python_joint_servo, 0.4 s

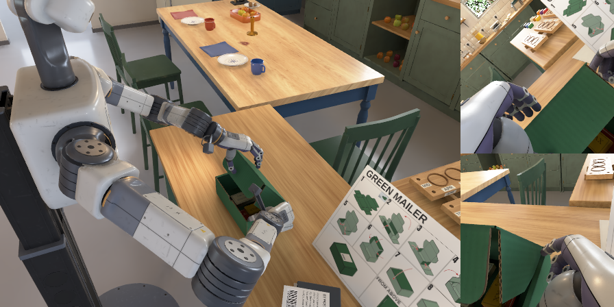R joints 71 58 -110 103 1 -5 131, 521 -148 869, -4 71 -70, 100 6 0, 74, tips 16 -14 123, 15 106 123, 6 44 75, -10 40 66, -21 39 59. L joints 47 21 -67 118 10 -88 60, 499 -21 961, 20 -5 -98, -95 24 -21, 62, tips 15 -8 124, 21 -85 126, 4 -85 125, -12 -85 122, -27 -87 109. Torso joints 743. Base. Camera 123 -854 1700, 29 74 -60, 93 -38 -2
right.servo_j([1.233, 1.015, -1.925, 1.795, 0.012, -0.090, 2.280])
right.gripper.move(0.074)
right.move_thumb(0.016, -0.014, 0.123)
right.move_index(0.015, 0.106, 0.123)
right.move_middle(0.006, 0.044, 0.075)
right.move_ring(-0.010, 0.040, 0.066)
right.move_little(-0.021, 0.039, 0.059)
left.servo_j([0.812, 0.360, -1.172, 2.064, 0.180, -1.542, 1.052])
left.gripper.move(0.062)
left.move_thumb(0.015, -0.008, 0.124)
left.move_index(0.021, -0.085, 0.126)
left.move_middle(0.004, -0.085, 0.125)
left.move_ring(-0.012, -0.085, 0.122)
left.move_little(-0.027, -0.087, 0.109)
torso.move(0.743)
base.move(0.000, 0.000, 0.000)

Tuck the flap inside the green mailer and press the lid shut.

right.servo_j([1.209, 1.008, -1.910, 1.789, 0.003, -0.098, 2.279])
right.gripper.move(0.059)
right.move_thumb(0.011, -0.009, 0.123)
right.move_index(0.013, 0.094, 0.126)
right.move_middle(0.006, 0.043, 0.075)
right.move_ring(-0.010, 0.040, 0.067)
left.servo_j([0.777, 0.368, -1.190, 2.039, 0.156, -1.503, 1.054])
left.gripper.move(0.060)
left.move_thumb(0.014, -0.011, 0.124)
